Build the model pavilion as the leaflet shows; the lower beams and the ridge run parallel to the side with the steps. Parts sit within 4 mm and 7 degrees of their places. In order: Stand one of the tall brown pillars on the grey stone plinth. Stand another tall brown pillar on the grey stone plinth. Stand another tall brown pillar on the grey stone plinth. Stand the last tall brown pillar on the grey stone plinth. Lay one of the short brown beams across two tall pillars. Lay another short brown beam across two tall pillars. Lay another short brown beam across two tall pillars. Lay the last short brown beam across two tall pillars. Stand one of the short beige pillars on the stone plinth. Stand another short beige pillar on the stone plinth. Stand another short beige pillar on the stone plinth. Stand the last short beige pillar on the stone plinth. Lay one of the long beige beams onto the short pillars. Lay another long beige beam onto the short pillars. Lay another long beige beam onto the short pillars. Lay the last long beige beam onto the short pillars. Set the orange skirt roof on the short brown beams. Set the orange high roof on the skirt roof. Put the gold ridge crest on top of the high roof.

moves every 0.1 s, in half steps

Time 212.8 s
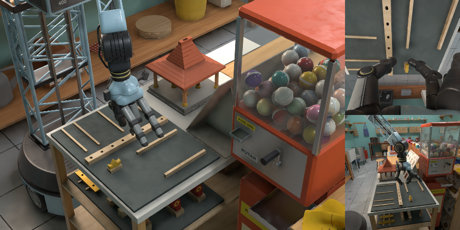C537 R465767584504600495564493424029t500472676i530624657m500525678r470624657e441623673

R450544415
R458536430
R473524453
R485516469
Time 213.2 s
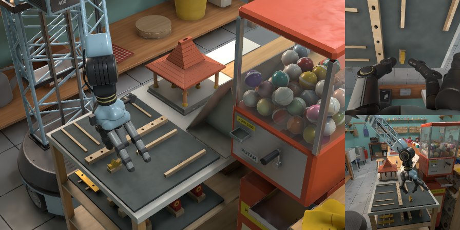C537 R456775568505600495564493424029t500472676i530624657m500525678r470624657e436635662

R492508485
R497502492
hold
R500500500
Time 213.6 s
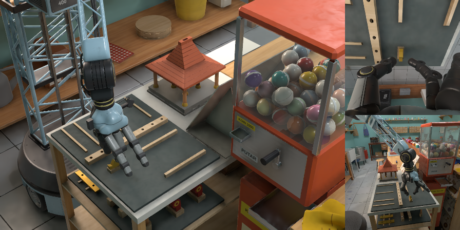C537 R455776566505600494564492424029t500472676i530624657m500525678r470624657e435637661

hold
hold
hold
R500522502500502500500t500501499m500498499
R500546502t500504499i500497502m500493498r500497503
